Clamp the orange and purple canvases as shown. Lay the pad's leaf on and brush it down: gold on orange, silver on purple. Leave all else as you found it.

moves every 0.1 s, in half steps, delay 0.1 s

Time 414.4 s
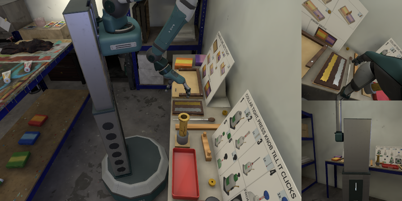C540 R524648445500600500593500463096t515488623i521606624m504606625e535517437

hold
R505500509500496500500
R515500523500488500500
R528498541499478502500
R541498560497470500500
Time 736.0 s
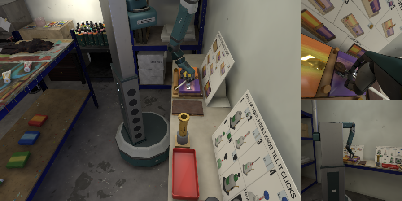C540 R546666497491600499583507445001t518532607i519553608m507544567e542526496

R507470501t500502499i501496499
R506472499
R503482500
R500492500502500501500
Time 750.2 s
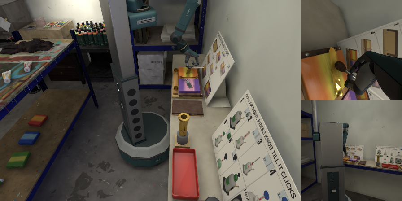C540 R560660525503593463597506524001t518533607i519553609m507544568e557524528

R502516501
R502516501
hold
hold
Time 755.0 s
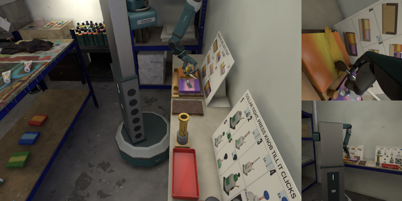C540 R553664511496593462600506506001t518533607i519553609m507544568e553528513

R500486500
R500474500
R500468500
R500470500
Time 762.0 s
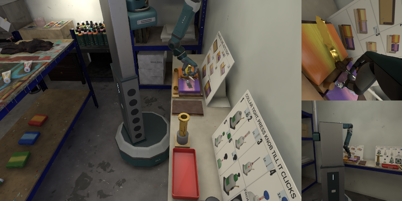C540 R552664504493593463600506498001t518533607i519553609m507544568e550528507

R511500525500492500500
R512500526500492500500
R511500527500490500500
R512500526498490499500
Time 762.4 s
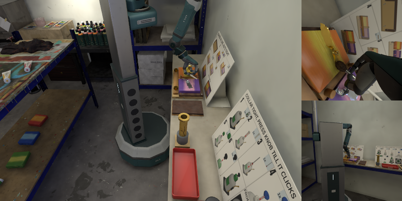C540 R554664509496593463600507504001t518533607i519553609m507544568e552527511

R511500525500490500500
R512500526500492500500
R511500527500492500500
R511500527500492500500
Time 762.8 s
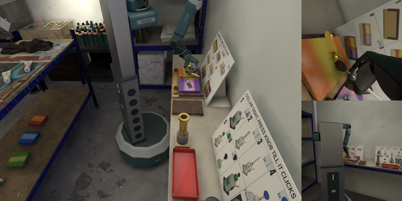C540 R557664514498593463599506511001t518533607i519553609m507544568e554527516

R511500525500492500500
R511498522500492500500
R507486514
R502474504
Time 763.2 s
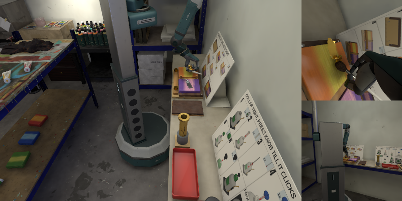C540 R559663519500593463598506517001t518533607i519553609m507544568e556527521

R498466499
R498470499
R498482499
R500494500
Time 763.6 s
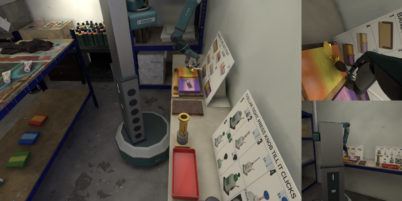C540 R559657519500593463598506517001t518533607i519553609m507544568e555521522

hold
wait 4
R504500514500496500500
R510500529500490500500
R515500544500484500500
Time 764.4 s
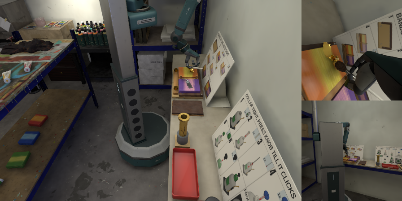C540 R559657520501593463598506518001t518533607i519553609m507544568e555520523

R517502551500482500500
R516502547501484498500
R512502539501488498500
R508500522
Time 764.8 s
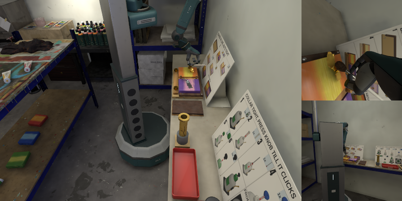C540 R562657529505593463596506529001t518533607i519553609m507544568e557520532

R502500510
hold
hold
R497496519504500501500
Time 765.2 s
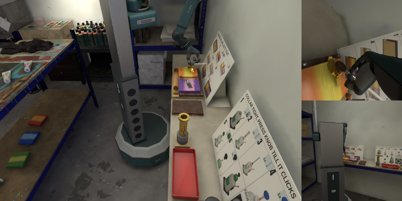C540 R563657532506593463595506531001t518533607i519553609m507544568e558521534

R491492539508500499500
R486488564514500499500
R482486584521500499500
R482484594524502499500
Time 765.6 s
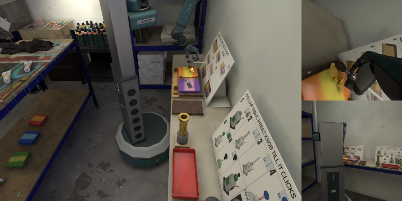C540 R562656539507595469595504532001t518533607i519553609m507544568e558520540

R479484600526500500500t498502498
R481490601524498502500i501495497
R481500604525498505500m500500499
R485516602523496506500t499503498m500501498
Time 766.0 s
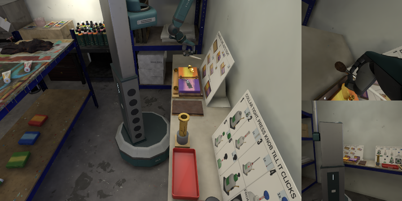C540 R558653559506599485595499532001t517533607i519553609m507544568e558518558

R487528601520496507500i501494496m500500497
R489532600520496507500t500503498m500500497
R489534600520498507500m500501498
R489534598519498508500m500501498
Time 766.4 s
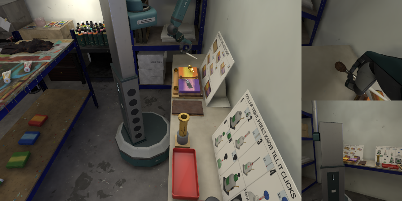C540 R555658580502600500594498534000t517533607i519554609m507544565e555522576

R490538590518498510500
R493544567512500507500
R495552543507500504500
R496558523504498501500
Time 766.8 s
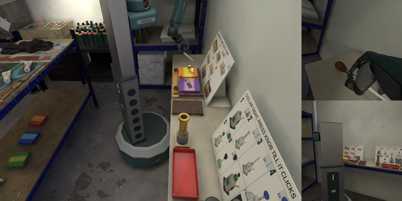C540 R553666598496599512594500534001t518533607i519554609m507545563e550529590

R497558510
R499546504
R499534502
R500526500t499501498i501495496m500500501
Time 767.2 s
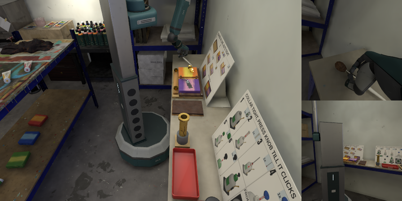C540 R553678601495599513594500535001t518533607i519554609m507545563e549541592

R500520500t499500499i501496497m500499502
R500510500m500499503
R500504500m500499503
Ri501495498m500500503
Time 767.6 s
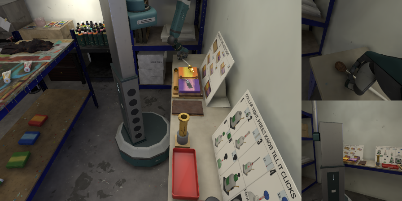C540 R553682601495599514594500535001t517533606i519553608m507544565e549545592

Ri501495497
Rt500502499i501494497m500501500
Rm500500498
Ri501496498
R500504500t500501500i501498499m500499500
Rt500498500i500501500m500500502
Rt499496501i499503500
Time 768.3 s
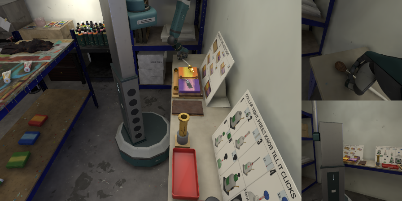C540 R553682601495599514594500535000t518533606i519553608m507544566e549545592

Rt499494501i499505500
Rt499491500i498514499m500500503
Rt500494500i499511499m500500505
Rt500500499m500500505
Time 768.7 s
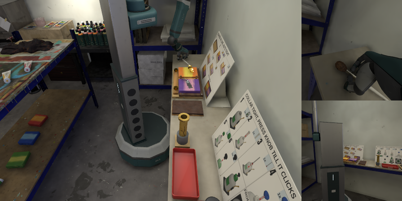C540 R553682601495599513594500535010t517527607i518560608m507544568e549546592

Ri500501500
Rm499500502
hold
hold
R500484500m500500501
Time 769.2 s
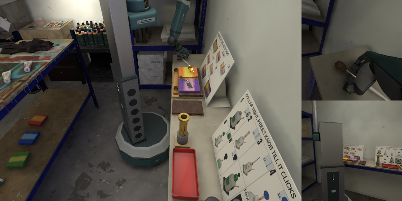C540 R553682601495599514594500535014t517527606i518567608m506544574e549546592

R500468497
R499450492500502500500
R498440483500504500500
R498430477500506500500
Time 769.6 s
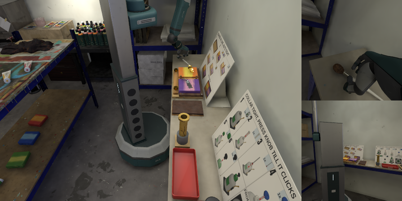C540 R553676600496599514594499535013t517527606i518567608m506544574e550540592

R498428475500506500500
R497438479499506502500
R497456485
R499478492500502500500
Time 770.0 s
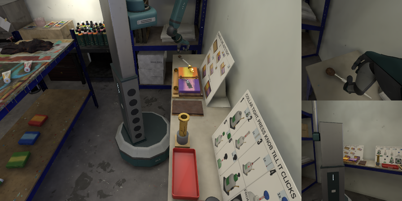C540 R552662596496599514595500531013t517527606i518567608m506544574e550526588

hold
hold
hold
Rt500500502i499501503
Rt501494509i498509511
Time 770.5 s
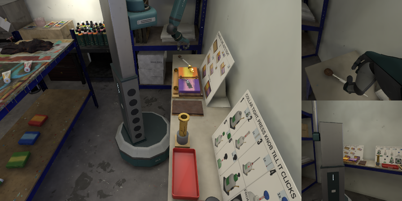C540 R552659595496599514595500530013t517527606i518567608m506544574e550523587

Rt501482517i497523517
Rt500469516i499531513
Rt500470508i500524505
Rt498479500i501513499
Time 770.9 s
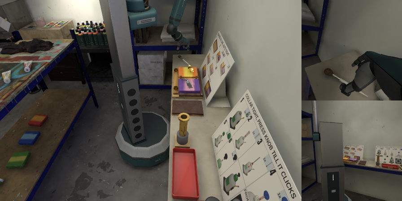C540 R552660595496599514595500530052t518503625i515597626m506544574e550523587

Rt498490498i501506498
hold
hold
R500492484497502503500t499512501i499488501
R498484465494506508500t499511501
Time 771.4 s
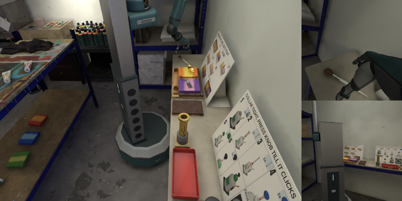C540 R552660595496599514595500530070t516488623i516602625m506544574e550523587

R496474439490512512500t500514501i500489500
R496466421489516517500t500511500i500492499
R494462407486520520500t500511500i500492500
R495460400486522523500t500504500i500497500m500500499
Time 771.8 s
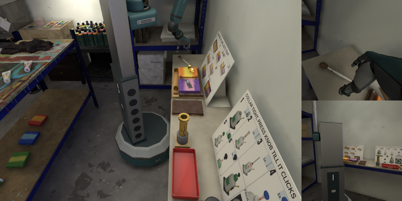C540 R551655584489599508597509522047t515504625i515588626m506544574e552515578

R496462395488524524500t500503500i500497500m500499500
R499470395490524525500i500497500m500500499
R502486395492526525500t500506500i500493500m500500498
R508500397494526523500t500501500i500499500m500501500
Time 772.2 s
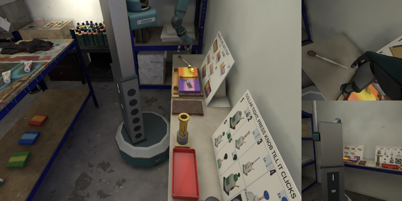C540 R549647564474597503597526505039t515509625i515583626m506543574e551503559

R511516400496526523500t500505500i500496500m500500499
R514526402498526522500t500499500i500503500m500500501
R512530404501524521500
R512528411502522520500
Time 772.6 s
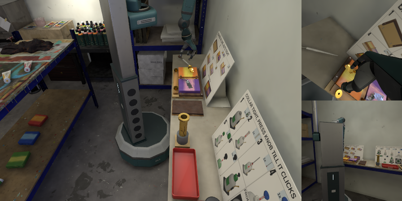C540 R551650545460591507590541486033t515513625i515579626m506544573e551502540

R509522427503518515500m500500501
R507516448502512510500
R503508471
hold
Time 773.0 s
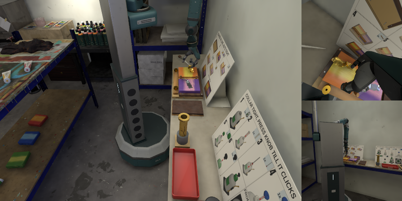C540 R552654530451586515582551475036t515511625i515582626m506544574e551506527

R500500497500500500500
R500500500
hold
R500502500
R500512503
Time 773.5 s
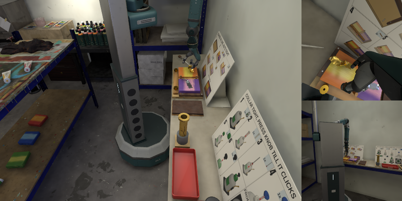C540 R552654529450586515582552475036t515511625i515582626m506544574e551506525

R502524504500498500500
R502528504
R500524503
R499520502
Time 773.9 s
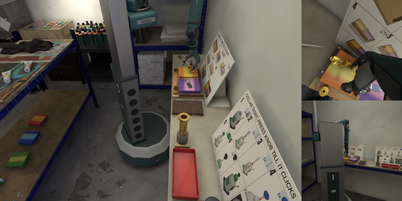C540 R553658529450586515582552476036t515511625i515582626m506544574e552510526

R499516502
hold
R498504499
R495504496500502500500
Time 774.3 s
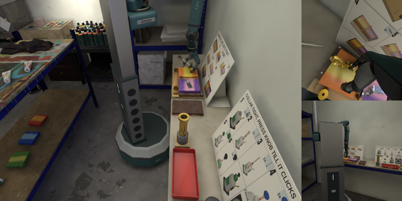C540 R553661530451586515582552476036t515511625i515581625m506544574e554513525

R492502491500504500500i500503500
R489502485500506500500
R487502484502506501500
R487502484500506503500i499504500
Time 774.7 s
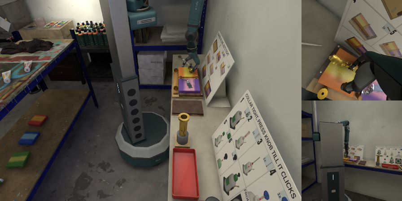C540 R552661528452586516582551474036t515511625i516580625m506544574e553513524

R489502485502506501500
R487502484500506500500i499505500
R486502486500506500500
R486502486502506501500i499505500
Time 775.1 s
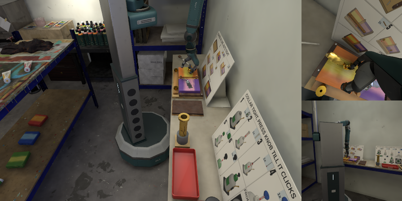C540 R550661526452586518581551470036t515511625i516580625m506544574e552513521

R486502486500506503500i499505500
R486504486502506501500i499505500
R486504486500506500500
R485504487502506501500i499506500
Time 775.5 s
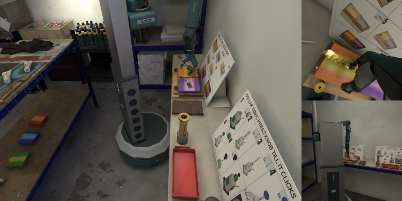C540 R548661523453586520579551467036t515511625i516581625m506544574e551513518

R485504487500506503500
Ri498506500
R492504494
hold
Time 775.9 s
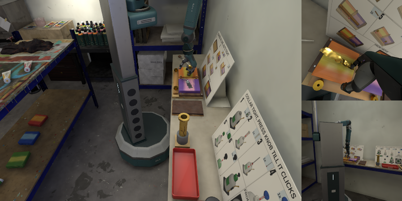C540 R546661521454586521578551464036t515511625i516581625m506544574e550513515

Ri498507500
hold
R494504495502502501500
R491504492502504501500
R491504492
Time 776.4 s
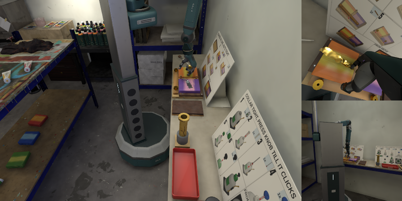C540 R545661521454586521578551464036t515511625i515582625m506544574e550513515

R494502495
R495494496i499507500
R495484496
R496474489500504500500
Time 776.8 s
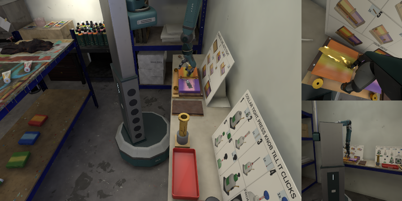C540 R544661520454586522578551463038t515511625i514585626m506544574e549513514

R497468479500508500500i501496500
R496466461502514501500i501494500
R498468443502518501500
R500480425500522500500
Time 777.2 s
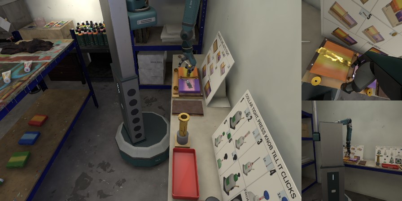C540 R544655516455586525575551459038t515511625i515585625m506544574e545507511

R500496412500524500500
R500506409500524500500
R501508415500522500500
R501506433500516500500
